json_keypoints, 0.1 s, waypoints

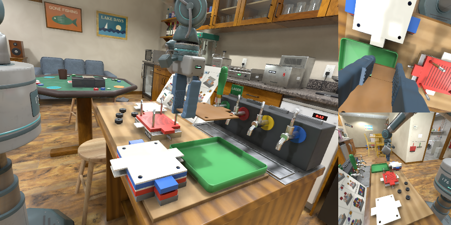R 520 -442 153, 0 1 -100, 7 100 1, 39. Camera 228 -828 295, 53 79 -30, 84 -53 10
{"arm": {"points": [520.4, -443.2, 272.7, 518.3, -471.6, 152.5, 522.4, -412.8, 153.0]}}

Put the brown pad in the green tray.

{"arm": {"points": [533.9, -508.3, 223.7, 532.7, -536.1, 103.7, 536.0, -481.0, 103.6]}}
